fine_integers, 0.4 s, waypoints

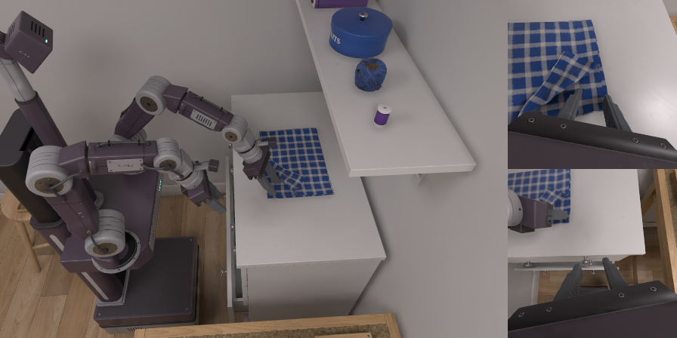R 388 -123 977, 41 8 -91, 20 -98 0, 42. L 566 -1 885, 47 -17 -87, -35 -94 0, 42. Camera 454 -729 1842, 4 64 -76, 100 -6 0
38825,-12262,97688,-30114,-2964,-6647,4194,56567,-117,88507,29045,-5223,7719,4237

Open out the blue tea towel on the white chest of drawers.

38885,-12299,97654,-30141,-2966,-6598,4194,56535,-170,87963,29073,-5097,7748,3735
